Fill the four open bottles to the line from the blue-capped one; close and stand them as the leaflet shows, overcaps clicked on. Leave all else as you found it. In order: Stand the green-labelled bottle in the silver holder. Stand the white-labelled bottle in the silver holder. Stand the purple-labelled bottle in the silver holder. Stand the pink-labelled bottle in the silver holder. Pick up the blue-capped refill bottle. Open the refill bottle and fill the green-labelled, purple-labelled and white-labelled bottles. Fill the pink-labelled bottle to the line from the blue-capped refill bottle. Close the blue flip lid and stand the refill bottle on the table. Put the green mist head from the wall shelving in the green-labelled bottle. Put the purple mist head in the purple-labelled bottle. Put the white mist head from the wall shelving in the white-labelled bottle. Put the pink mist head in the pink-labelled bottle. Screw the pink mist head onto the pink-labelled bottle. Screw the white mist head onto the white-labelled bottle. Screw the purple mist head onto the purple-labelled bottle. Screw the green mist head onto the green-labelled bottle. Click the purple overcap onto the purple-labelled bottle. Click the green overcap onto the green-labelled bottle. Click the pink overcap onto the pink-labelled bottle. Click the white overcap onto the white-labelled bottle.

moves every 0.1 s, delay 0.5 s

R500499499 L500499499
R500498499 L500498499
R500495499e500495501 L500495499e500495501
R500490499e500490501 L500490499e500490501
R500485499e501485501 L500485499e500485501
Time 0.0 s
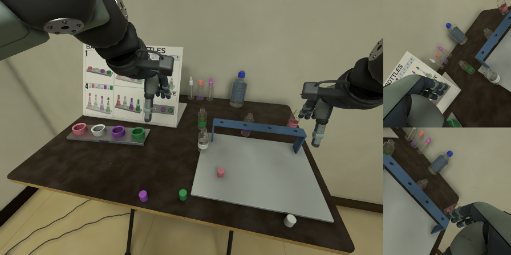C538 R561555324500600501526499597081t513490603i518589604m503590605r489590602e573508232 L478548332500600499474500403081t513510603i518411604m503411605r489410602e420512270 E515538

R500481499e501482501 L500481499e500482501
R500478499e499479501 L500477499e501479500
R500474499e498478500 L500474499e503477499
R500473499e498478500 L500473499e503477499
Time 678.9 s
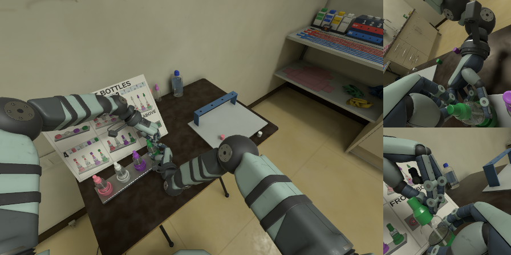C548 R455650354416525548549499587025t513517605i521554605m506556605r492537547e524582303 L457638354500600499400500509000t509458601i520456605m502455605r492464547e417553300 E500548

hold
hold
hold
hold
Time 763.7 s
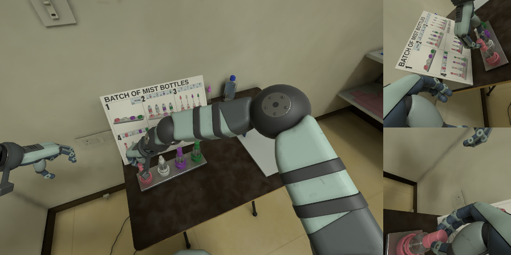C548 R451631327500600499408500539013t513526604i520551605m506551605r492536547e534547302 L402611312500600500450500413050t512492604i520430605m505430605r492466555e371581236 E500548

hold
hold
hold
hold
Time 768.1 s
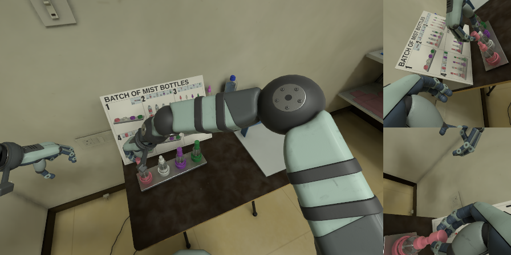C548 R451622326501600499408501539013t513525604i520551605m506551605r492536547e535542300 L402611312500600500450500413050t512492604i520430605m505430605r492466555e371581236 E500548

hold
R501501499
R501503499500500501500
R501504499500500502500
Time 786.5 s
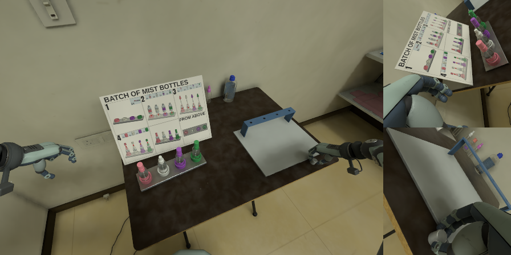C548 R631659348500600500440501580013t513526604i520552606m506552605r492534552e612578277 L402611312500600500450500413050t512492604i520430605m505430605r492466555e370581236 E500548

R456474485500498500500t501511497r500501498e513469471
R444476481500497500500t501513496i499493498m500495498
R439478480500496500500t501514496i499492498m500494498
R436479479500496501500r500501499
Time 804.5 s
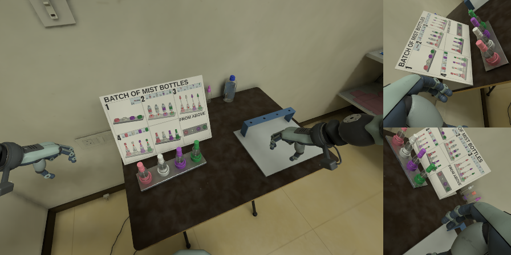C548 R570611327500600499436501576049t512508604i520570606m506570606r492534555e620554251 L402611312500600500450500413050t512492604i520430605m505430605r492466555e370581236 E500548

hold
hold
hold
hold
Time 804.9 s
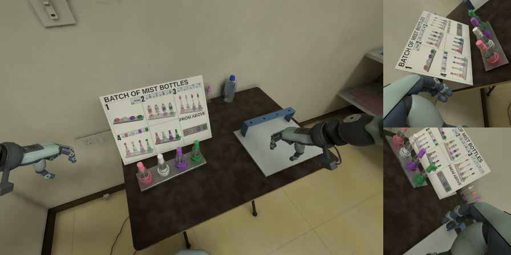C548 R570611327500600499436501576049t512508604i520570606m506570606r492534555e620554251 L402611312500600500450500413050t512492604i520430605m505430605r492466555e370581236 E500548

hold
hold
hold
hold
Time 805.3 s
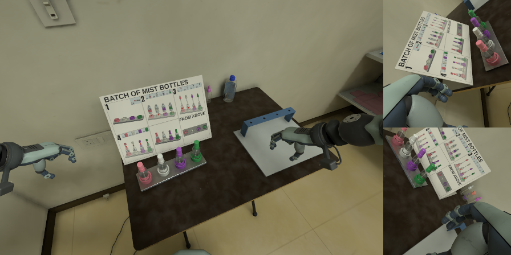C548 R570611327500600499436501576049t512508604i520570606m506570606r492534555e620554251 L402611312500600500450500413050t512492604i520430605m505430605r492466555e370581236 E500548

hold
hold
hold
hold
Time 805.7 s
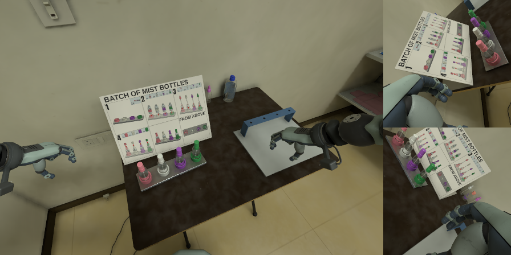C548 R570611327500600499436501576049t512508604i520570606m506570606r492534555e620554251 L402611312500600500450500413050t512492604i520430605m505430605r492466555e370581236 E500548

hold
hold
hold
hold
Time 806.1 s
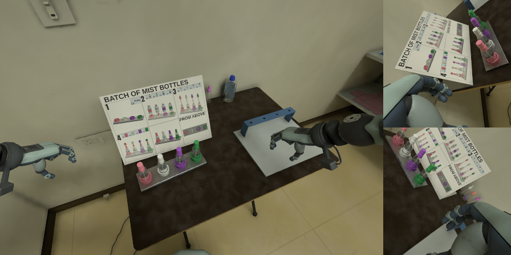C548 R570611327500600499436501576049t512508604i520570606m506570606r492534555e620554251 L402611312500600500450500413050t512492604i520430605m505430605r492466555e370581236 E500548

hold
hold
hold
hold
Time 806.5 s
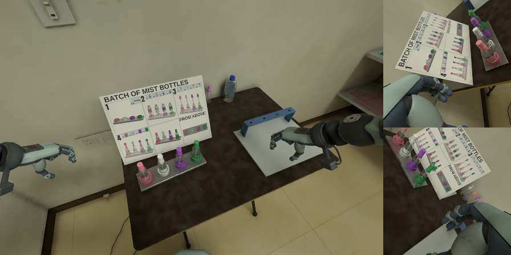C548 R570611327500600499436501576049t512508604i520570606m506570606r492534555e620554251 L402611312500600500450500413050t512492604i520430605m505430605r492466555e370581236 E500548

hold
hold
hold
hold
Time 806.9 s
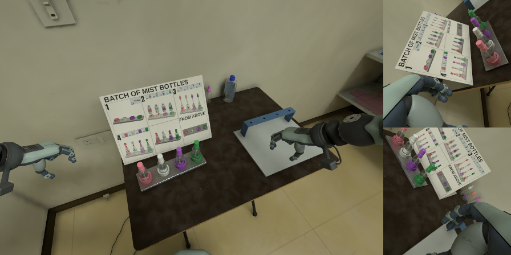C548 R570611327500600499436501576049t512508604i520570606m506570606r492534555e620554251 L402611312500600500450500413050t512492604i520430605m505430605r492466555e370581236 E500548

hold
hold
hold
hold
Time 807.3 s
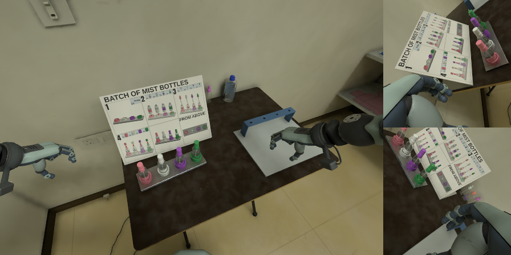C548 R570611327500600499436501576049t512508604i520570606m506570606r492534555e620554251 L402611312500600500450500413050t512492604i520430605m505430605r492466555e370581236 E500548

hold
hold
hold
hold
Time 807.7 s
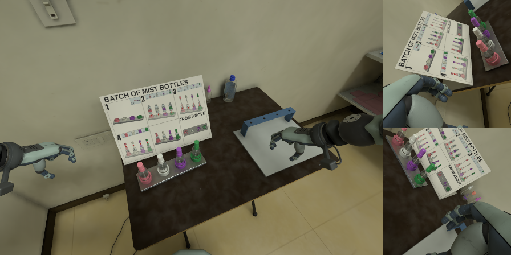C548 R570611327500600499436501576049t512508604i520570606m506570606r492534555e620554251 L402611312500600500450500413050t512492604i520430605m505430605r492466555e370581236 E500548

hold
hold
hold
hold
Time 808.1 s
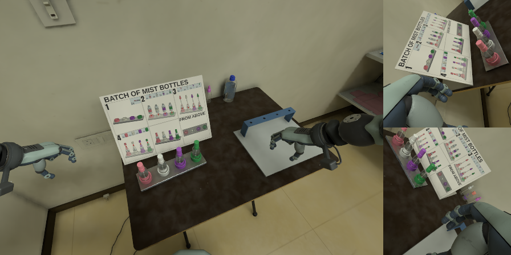C548 R570611327500600499436501576049t512508604i520570606m506570606r492534555e620554251 L402611312500600500450500413050t512492604i520430605m505430605r492466555e370581236 E500548

hold
hold
hold
hold
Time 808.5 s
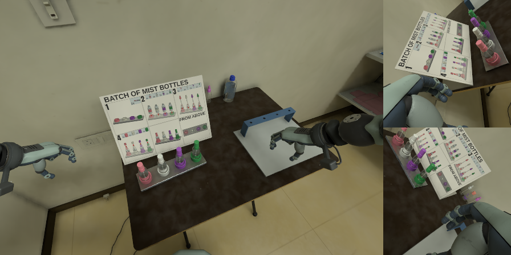C548 R570611327500600499436501576049t512508604i520570606m506570606r492534555e620554251 L402611312500600500450500413050t512492604i520430605m505430605r492466555e370581236 E500548

hold
hold
hold
hold
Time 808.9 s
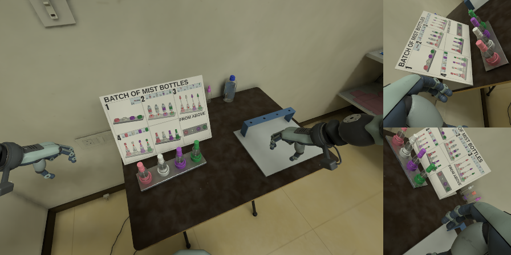C548 R570611327500600499436501576049t512508604i520570606m506570606r492534555e620554251 L402611312500600500450500413050t512492604i520430605m505430605r492466555e370581236 E500548

hold
hold
hold
hold
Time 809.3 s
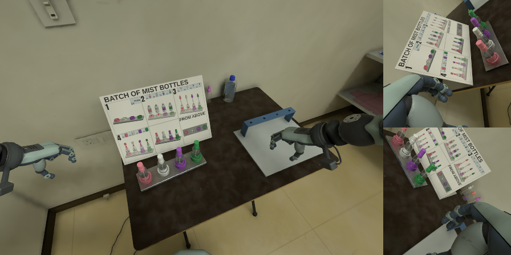C548 R570611327500600499436501576049t512508604i520570606m506570606r492534555e620554251 L402611312500600500450500413050t512492604i520430605m505430605r492466555e370581236 E500548

done
